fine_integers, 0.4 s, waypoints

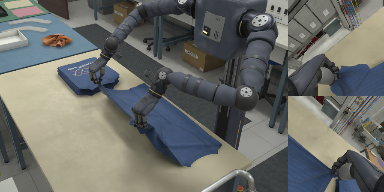R 531 -388 928, 1 1 -100, 100 0 1, 0, tips 13 41 124, 21 52 126, 5 51 127, -12 47 121, -28 49 109. L 579 100 985, 0 0 -100, -100 0 0, 0, tips 15 -38 125, 22 -51 126, 2 -47 124, -13 -47 122, -28 -49 109. Base. Camera 1155 974 1783, -47 -70 -54, -83 56 0
53051,-38810,92842,22205,22215,155,0,1306,4094,12446,2127,5243,12613,455,5071,12657,-1239,4719,12142,-2791,4896,10935,57925,10018,98501,-22238,22169,-12,0,1539,-3845,12450,2191,-5129,12599,243,-4707,12361,-1265,-4655,12169,-2795,-4874,10916,0,0,0

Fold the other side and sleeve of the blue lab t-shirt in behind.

56585,-38935,90808,22219,22233,34,0,2101,8272,9944,1903,2842,11397,508,3578,11806,-1238,4734,12139,-2779,4947,10933,63020,9760,95082,-22245,22135,-33,0,2073,-7909,10112,1784,-2470,11271,470,-3903,11884,-1265,-4654,12171,-2788,-4871,10916,-1,0,-1
